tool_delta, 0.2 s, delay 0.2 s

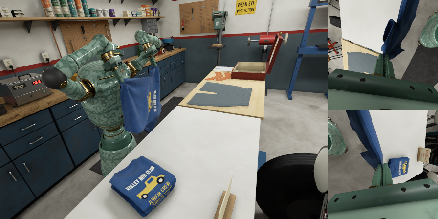R -255 248 870, 35 92 -19, 81 -40 -44, 3. L -87 247 1183, 35 91 -20, -80 40 44, 3. Base. Camera 631, -4 45 89, 100 8 0

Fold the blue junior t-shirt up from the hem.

R500484547518500500497 L500515547482500500497 B500500500
